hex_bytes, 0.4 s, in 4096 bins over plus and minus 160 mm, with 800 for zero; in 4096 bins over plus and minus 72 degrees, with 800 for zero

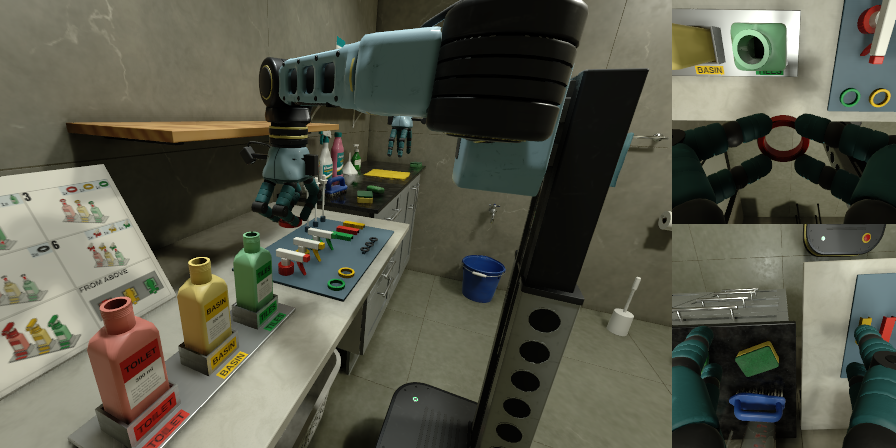R 238 121 1151, 0 100 0, -43 0 -90, 112, tips 19 -66 131, 19 66 131, -19 66 131, -19 -66 131. L -72 183 494, 0 100 1, 40 -1 92, 15, tips 19 15 109, 19 -16 109, -19 -17 109, -19 16 109. Base. Camera 376, 1 34 94, 100 -4 0

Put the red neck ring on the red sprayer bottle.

8008057FF80080080000080080080080080080080080080080080080089337B819800800800FEA800800800800800800800800800800800800800800800
